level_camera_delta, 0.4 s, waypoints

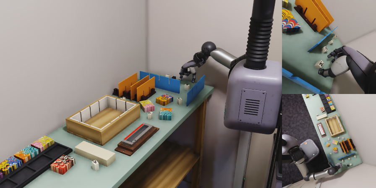R 226 677 1553, 0 100 0, -83 0 56, 31, tips 13 9 104, 13 69 105, 5 37 63, -9 34 55. Base. Camera 734, -1 44 90, 100 1 0

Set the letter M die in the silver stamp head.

R498523502500500500489t500508500i500492500m500500500r500500500 B500500500
